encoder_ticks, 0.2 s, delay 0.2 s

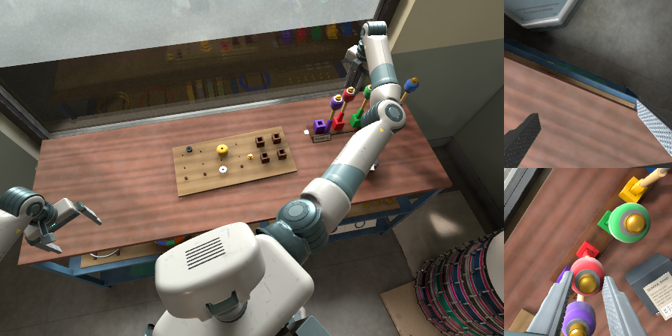R joints 58 85 -40 47 -104 101 53, 373 -903 268, 0 0 -100, -100 6 0, 40. L joints 90 46 -86 110 -88 94 -116, 570 234 253, 0 0 -100, 0 100 0, 128. Torso joints 750. Base. Camera -17 -4 1176, 37 -32 -87, -67 -74 -1
2709,3010,1589,2583,861,3198,2655,40,3077,2569,1068,3301,1043,3116,733,128,750,0,0,2048

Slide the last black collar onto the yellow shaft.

2730,3019,1596,2636,856,3233,2596,40,3077,2569,1068,3301,1043,3115,733,128,750,0,0,2048
